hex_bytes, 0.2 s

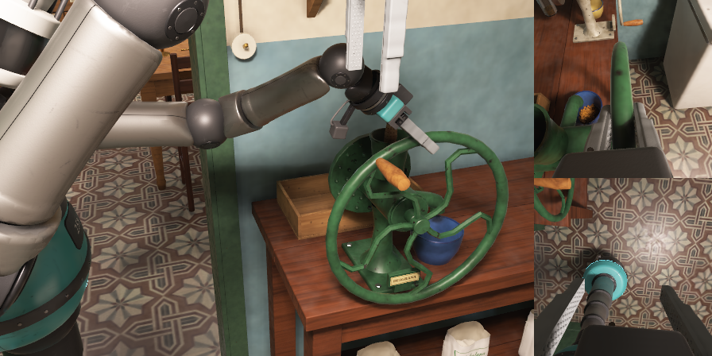R 109 159 559, 0 100 0, 25 0 -97, 80. L 269 374 831, 70 68 20, 26 2 -97, 20. Camera 743, -2 46 89, 100 3 0

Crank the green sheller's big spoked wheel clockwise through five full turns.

80080080080080080000089480089C7F17CC804FFF
